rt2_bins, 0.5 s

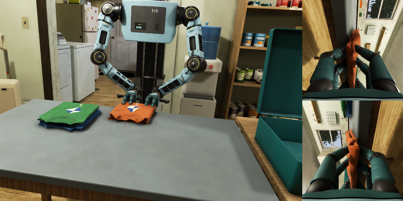R 308 -60 13, 100 1 -9, -9 0 -100, 3, tips 18 -7 132, 19 13 132, -19 9 132, -19 -10 132. L 312 64 13, 99 -9 -9, 9 0 100, 4, tips 19 7 132, 19 -13 132, -19 -11 133, -19 9 133. Base. Camera 1447 208 413, -95 -11 -30, -14 99 6

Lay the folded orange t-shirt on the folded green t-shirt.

0 128 128 133 128 135 128 255 128 138 119 128 115 113 128 115 113 128 141 113 128 128 132 128 136 128 255 128 114 116 128 147 109 128 147 108 128 109 108 128 128 128
